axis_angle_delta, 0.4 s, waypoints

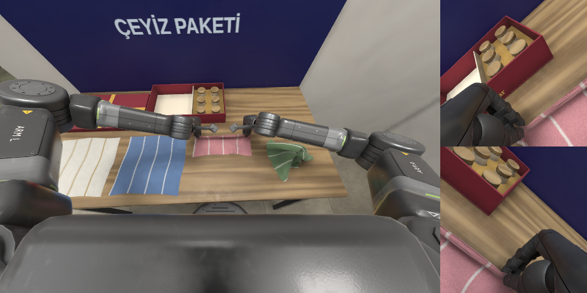R 455 -122 44, -1 0 -100, 99 11 -1, 0, tips 15 40 125, 23 51 126, 7 51 125, -10 43 56, -22 42 51. L 446 104 46, 0 0 -100, -100 3 0, 0, tips 16 -40 125, 23 -53 126, 4 -49 125, -10 -43 56, -22 -42 51. Base. Head 0 60. Camera 65 0 614, 49 0 -87, 0 -100 0

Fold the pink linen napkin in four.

right position: 2.6 -0.1 -1.9; rotation: -0.57 -0.78 -0.26 0.3; thumb: 0.3 3.1 -1.4; index: -0.4 -1.7 -0.8; middle: -0.2 -1.4 -0.7; ring: 0.0 0.0 0.0; little: 0.1 0.0 0.0
left position: 2.6 0.3 -2.0; rotation: 0.79 -0.57 0.23 0.3; thumb: 0.3 -3.0 -1.5; index: -0.3 1.8 -0.8; middle: 0.1 1.3 -0.7; ring: 0.0 0.0 0.0; little: 0.0 0.0 0.0
base: 0.0 0.0 0.0
